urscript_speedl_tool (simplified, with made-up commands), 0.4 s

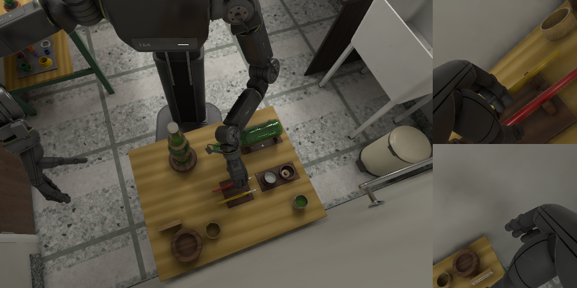R -314 576 133, 75 65 -8, -39 34 -85, 81, tips 13 -10 103, 18 89 104, 3 90 105, -11 90 102, -24 88 86. L 90 958 217, 7 97 -25, -33 26 91, 25, tips 13 -21 104, 18 -58 106, 3 -58 105, -10 -58 102, -23 -60 92. Base. Camera 998, 2 93 36, 100 -2 0

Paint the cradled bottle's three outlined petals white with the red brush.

right: speedl(in_tool([0.000, 0.000, 0.000, 0.00, 0.00, 0.00]), a=5)
right: rq_move(0)
right: set_thumb([0.000, 0.000, 0.000])
right: set_index([0.000, 0.000, 0.000])
right: set_middle([0.000, 0.000, 0.000])
right: set_ring([0.000, 0.000, 0.000])
right: set_little([0.000, 0.000, 0.000])
left: speedl(in_tool([0.000, -0.001, 0.019, 0.00, 0.00, 0.00]), a=5)
left: rq_move(177)
left: set_thumb([0.000, 0.000, 0.000])
left: set_index([0.000, 0.000, 0.000])
left: set_middle([0.000, 0.000, 0.000])
left: set_ring([0.000, 0.000, 0.000])
left: set_little([0.000, 0.000, 0.000])
set_base([0.000, 0.000, 0.000])
